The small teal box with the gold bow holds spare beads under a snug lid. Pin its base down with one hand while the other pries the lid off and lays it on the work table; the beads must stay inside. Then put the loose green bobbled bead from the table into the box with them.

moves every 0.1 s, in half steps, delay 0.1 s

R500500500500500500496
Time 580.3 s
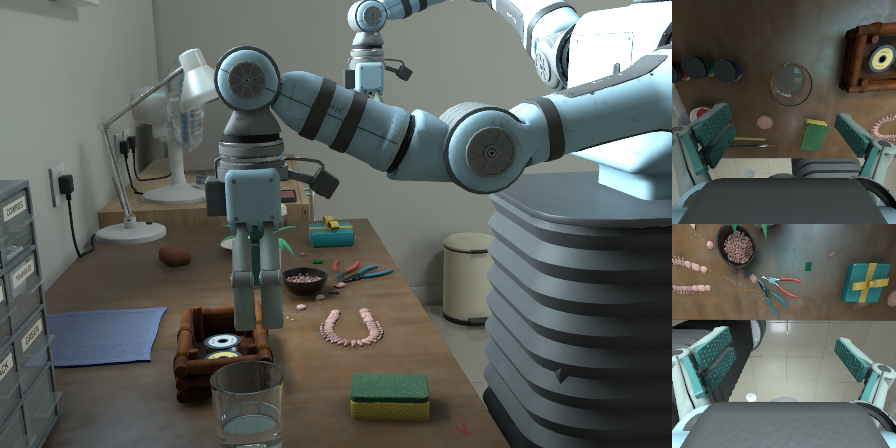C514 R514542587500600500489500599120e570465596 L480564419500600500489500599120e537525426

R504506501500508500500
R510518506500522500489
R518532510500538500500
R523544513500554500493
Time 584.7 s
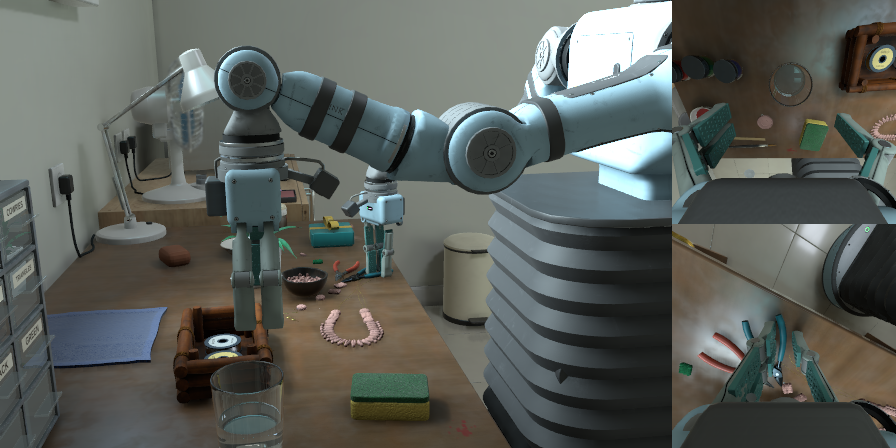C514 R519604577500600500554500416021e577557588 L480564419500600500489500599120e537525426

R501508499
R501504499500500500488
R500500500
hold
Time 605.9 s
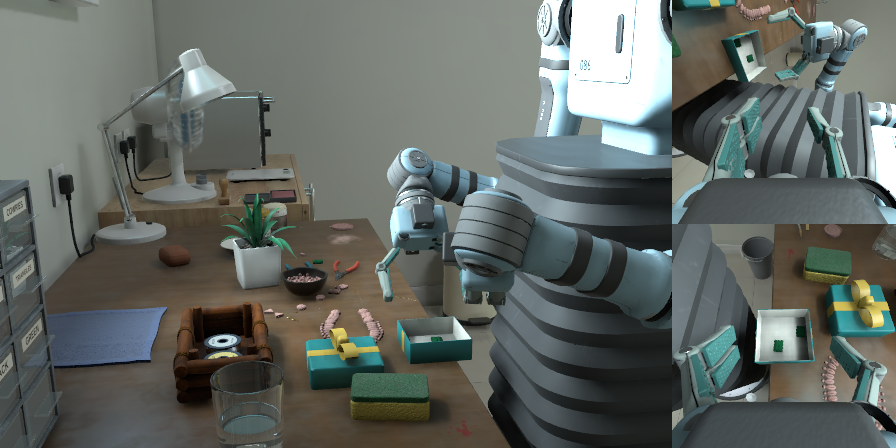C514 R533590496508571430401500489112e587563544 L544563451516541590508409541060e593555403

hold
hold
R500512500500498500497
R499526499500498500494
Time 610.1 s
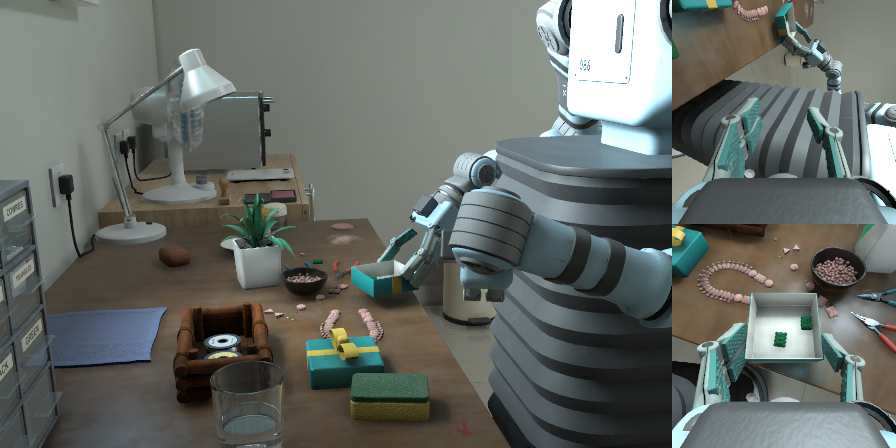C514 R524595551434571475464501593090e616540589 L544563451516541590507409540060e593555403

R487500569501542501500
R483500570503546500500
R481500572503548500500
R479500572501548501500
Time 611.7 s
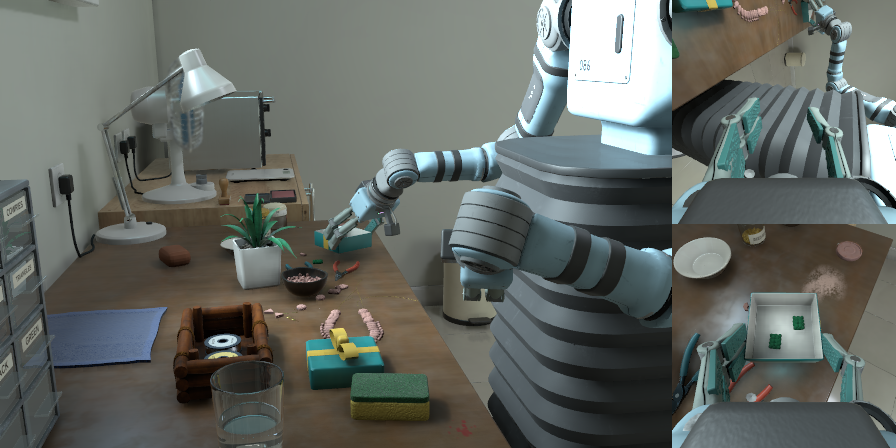C514 R502596613463571560585500552090e581549581 L544563451516541590507409540060e593555403

R471502568501542501500
R475506564501536501500
R479508556501532501500
R483508546501526501500
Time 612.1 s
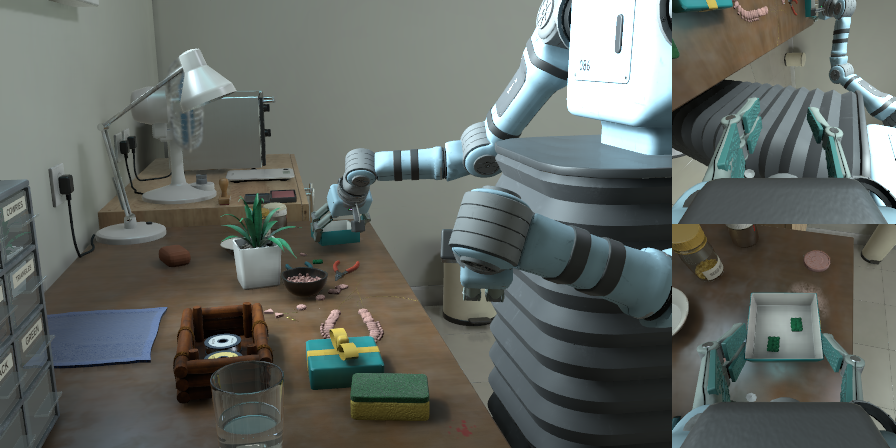C514 R496597628482571568597500525090e562544576 L544563451516541590507409540060e593555403

R486506533501518499500
R490504520501512499500
R495506509
R499510499
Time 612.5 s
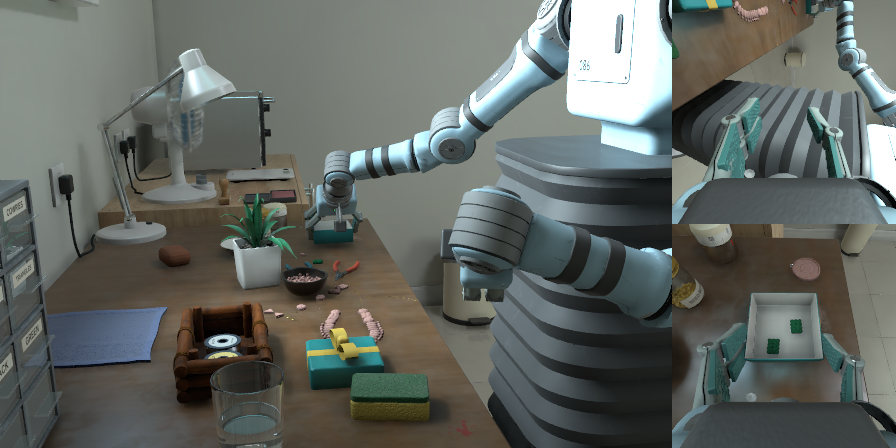C514 R493599635492571570599500512090e550538573 L544563451516541590507409540060e593555403

R500508497
R501506499500500500515
hold
hold
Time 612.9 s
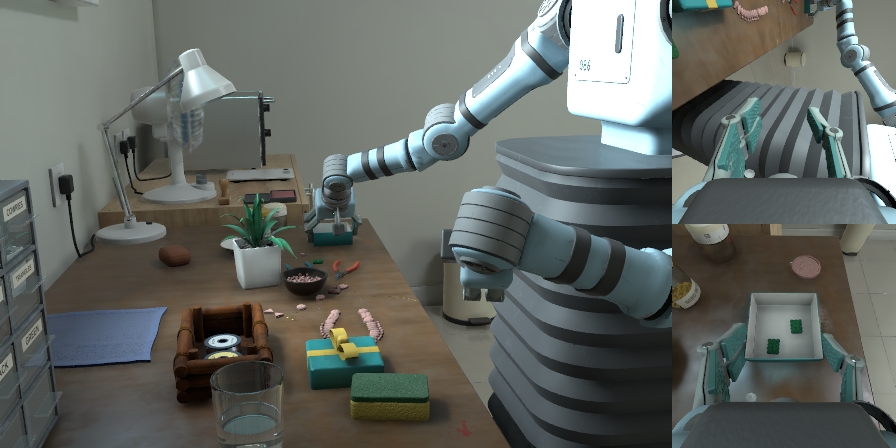C514 R493600635492570570599500512094e550537572 L544563451516541590507409540060e593555403

hold
R500500500
hold
hold
R500488500
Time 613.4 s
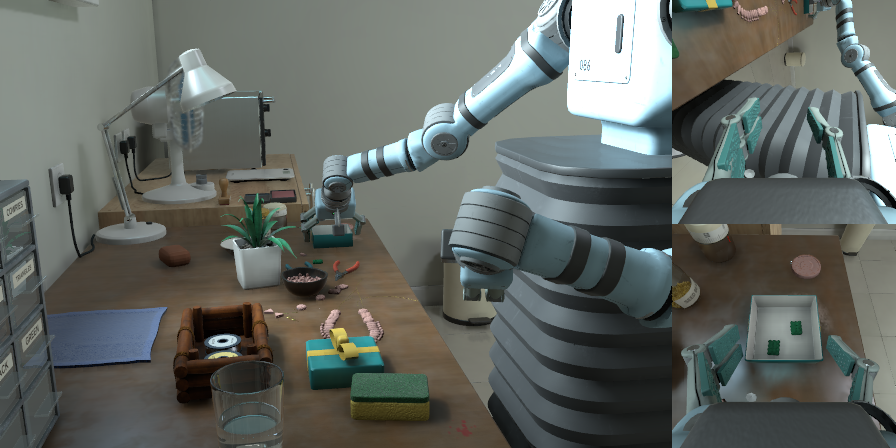C514 R493600635492570570599500512105e549537572 L544563451516541590507409540060e593555403

R500474500499500501495
R500462492494502500500
R497456479489504498480
R490460454474506496500
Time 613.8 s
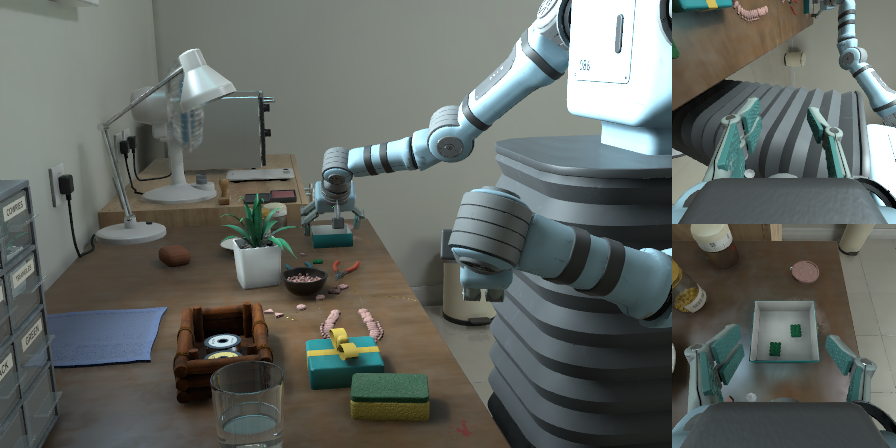C514 R493594634492572569599501511098e553539575 L544563451516541590507409540060e593555403

R483468432463506494477
R478474416456504493500
R478478408453500493478
R476478406453496493500
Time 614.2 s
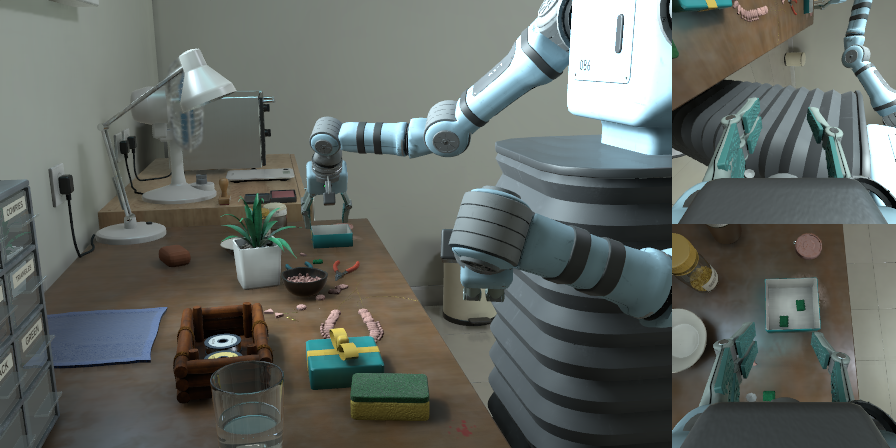C514 R489588619497588547600499509068e549534575 L544563451516541590507409540060e593555403

R476480406453494493480
R478480405453492493500
R479480409456488495488
R484482424464488498500
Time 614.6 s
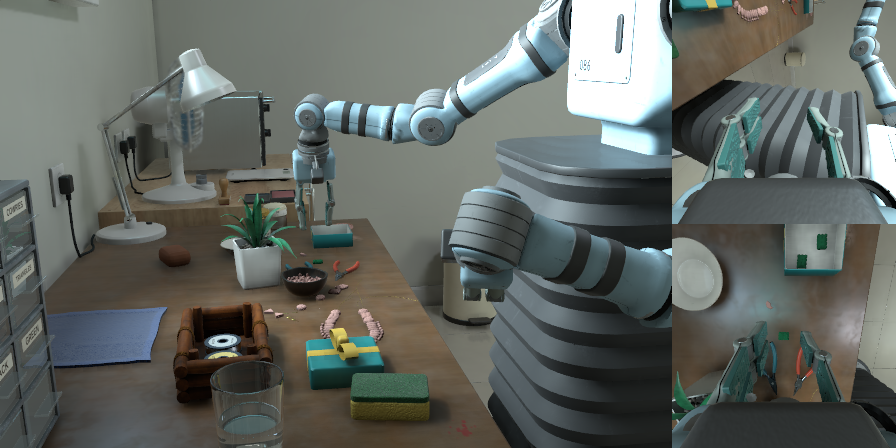C514 R485583599499599516599498514040e542529573 L544563451516541590507409540060e593555403

R490486445473492497500
R494494471486496498500
R498498490494498500500
hold
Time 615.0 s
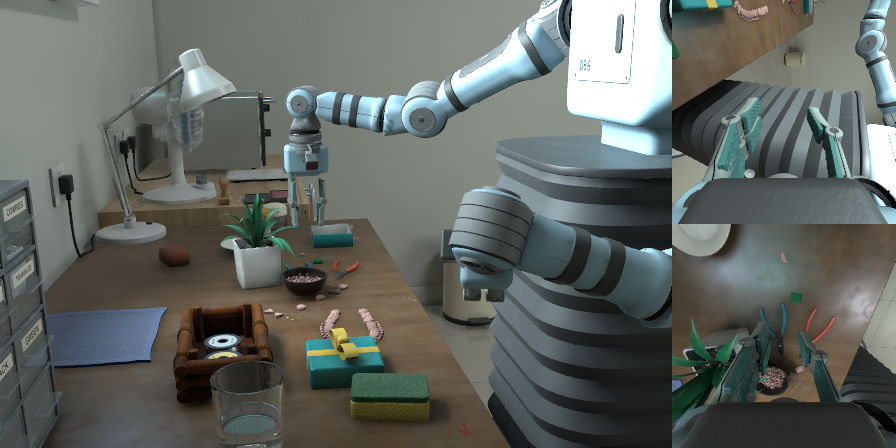C514 R482581589500600501598500520036e540527572 L544563451516541590507409540060e593555403

hold
hold
R500510500e497508500 L500508500e497510500
R500526500e499524499 L500526500e497526500
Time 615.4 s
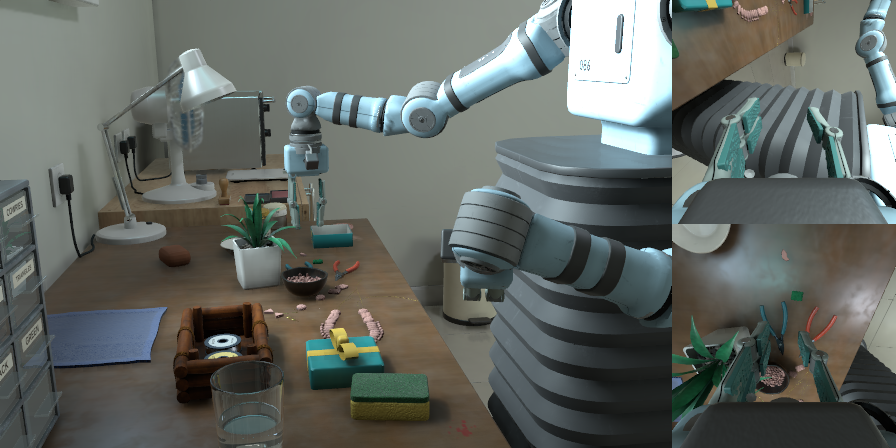C514 R482581590499600501598500520036e540527572 L544563451516541590508409540060e593556403

R500540500e499538499 L500542500e499540501
R500550500e499542499 L500550500e500544503
R500548500e499540499 L500548500e500542503
R500540500500500500500e499540499 L501542499e499540501
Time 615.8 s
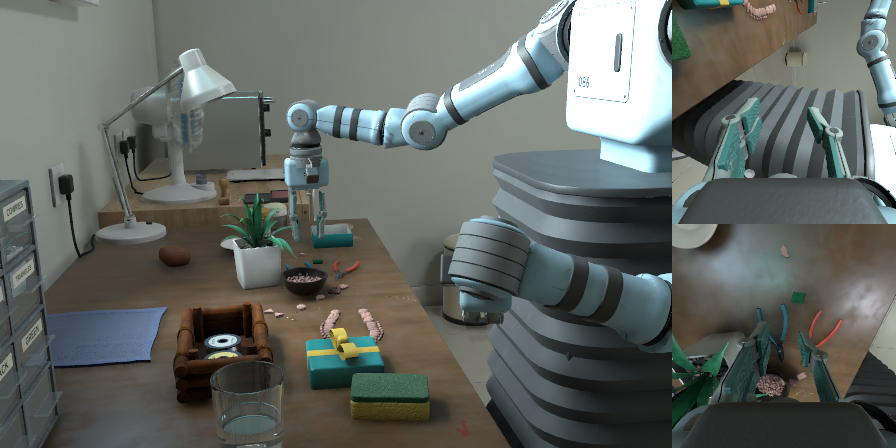C514 R483591590500600500598500520036e540536571 L544573451516540590507409540060e593564404

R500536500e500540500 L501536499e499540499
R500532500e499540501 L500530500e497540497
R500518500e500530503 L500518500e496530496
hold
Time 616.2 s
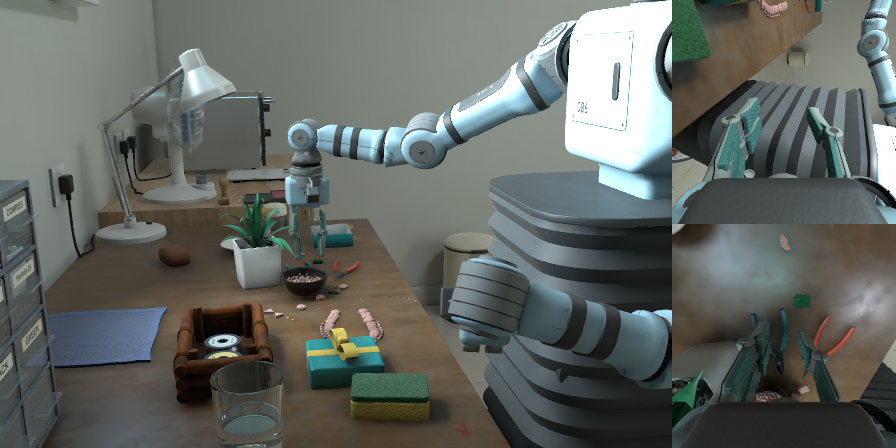C514 R482598589500600500598500520036e540544572 L544580451516541590507409540060e593572403

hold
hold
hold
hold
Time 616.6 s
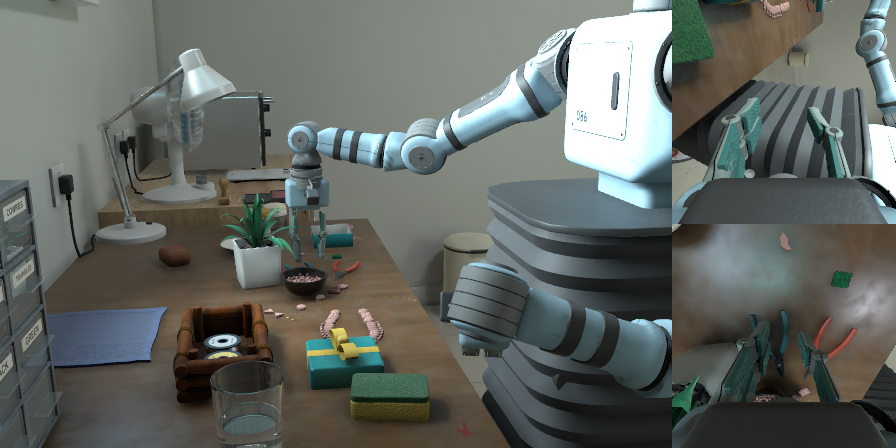C514 R482598590500600500598500520036e540544572 L544580451516541590508409540060e593572403

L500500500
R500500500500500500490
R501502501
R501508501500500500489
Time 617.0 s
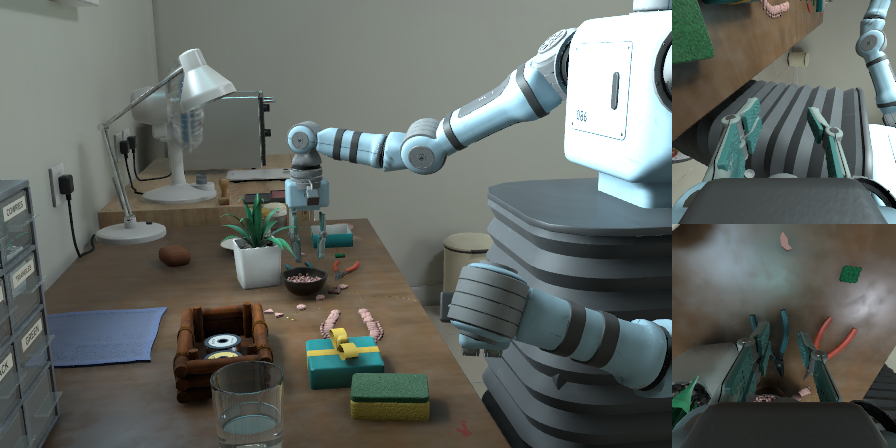C514 R482598590500600500598500520027e540544572 L544580451516541590507409540060e593572403

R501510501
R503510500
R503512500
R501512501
